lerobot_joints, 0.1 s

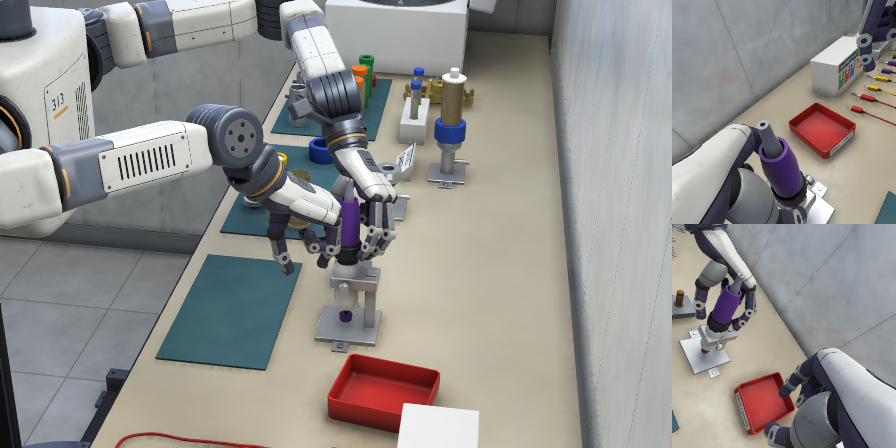R joints 128 63 -119 117 -87 53 -156, 519 -226 214, 1 1 -100, 87 50 1, 17, tips 15 24 124, 15 69 126, 7 43 74, -10 40 66, -21 39 60. L joints 98 30 -101 100 84 -40 54, 551 -44 142, -20 -35 -91, -87 49 0, 47, tips 15 -16 124, 24 -78 125, 6 -77 125, -10 -41 64, -22 -40 58. Torso joints 596. Camera 713 -1379 897, -12 87 -47, 99 15 2
{"right_j1.pos": 128.1, "right_j2.pos": 63.4, "right_j3.pos": -119.0, "right_j4.pos": 116.7, "right_j5.pos": -87.5, "right_j6.pos": 52.6, "right_j7.pos": -156.0, "right_grip.pos": 18, "right_thumb_x.pos": 15.2, "right_thumb_y.pos": 23.9, "right_thumb_z.pos": 124.1, "right_index_x.pos": 15.4, "right_index_y.pos": 69.3, "right_index_z.pos": 125.7, "right_middle_x.pos": 6.6, "right_middle_y.pos": 43.5, "right_middle_z.pos": 73.7, "right_ring_x.pos": -10.0, "right_ring_y.pos": 40.5, "right_ring_z.pos": 66.1, "right_little_x.pos": -21.5, "right_little_y.pos": 39.4, "right_little_z.pos": 59.7, "left_j1.pos": 98.4, "left_j2.pos": 29.6, "left_j3.pos": -101.3, "left_j4.pos": 99.6, "left_j5.pos": 84.1, "left_j6.pos": -39.9, "left_j7.pos": 53.9, "left_grip.pos": 49, "left_thumb_x.pos": 15.1, "left_thumb_y.pos": -15.7, "left_thumb_z.pos": 124.2, "left_index_x.pos": 24.2, "left_index_y.pos": -77.8, "left_index_z.pos": 125.3, "left_middle_x.pos": 5.7, "left_middle_y.pos": -77.2, "left_middle_z.pos": 124.8, "left_ring_x.pos": -9.5, "left_ring_y.pos": -40.8, "left_ring_z.pos": 63.9, "left_little_x.pos": -21.7, "left_little_y.pos": -39.6, "left_little_z.pos": 58.2, "t1.pos": 596.4}

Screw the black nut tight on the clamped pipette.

{"right_j1.pos": 128.1, "right_j2.pos": 63.3, "right_j3.pos": -119.0, "right_j4.pos": 116.6, "right_j5.pos": -87.4, "right_j6.pos": 52.6, "right_j7.pos": -156.0, "right_grip.pos": 18, "right_thumb_x.pos": 15.1, "right_thumb_y.pos": 23.4, "right_thumb_z.pos": 124.1, "right_index_x.pos": 15.3, "right_index_y.pos": 69.0, "right_index_z.pos": 125.7, "right_middle_x.pos": 6.6, "right_middle_y.pos": 43.6, "right_middle_z.pos": 73.9, "right_ring_x.pos": -10.1, "right_ring_y.pos": 40.5, "right_ring_z.pos": 65.6, "right_little_x.pos": -21.3, "right_little_y.pos": 39.4, "right_little_z.pos": 59.7, "left_j1.pos": 101.5, "left_j2.pos": 28.1, "left_j3.pos": -104.3, "left_j4.pos": 106.3, "left_j5.pos": 64.0, "left_j6.pos": -46.8, "left_j7.pos": 88.6, "left_grip.pos": 48, "left_thumb_x.pos": 15.2, "left_thumb_y.pos": -16.5, "left_thumb_z.pos": 124.2, "left_index_x.pos": 24.3, "left_index_y.pos": -78.4, "left_index_z.pos": 125.4, "left_middle_x.pos": 5.7, "left_middle_y.pos": -77.3, "left_middle_z.pos": 124.7, "left_ring_x.pos": -9.5, "left_ring_y.pos": -40.8, "left_ring_z.pos": 65.9, "left_little_x.pos": -21.5, "left_little_y.pos": -39.6, "left_little_z.pos": 58.5, "t1.pos": 596.0}
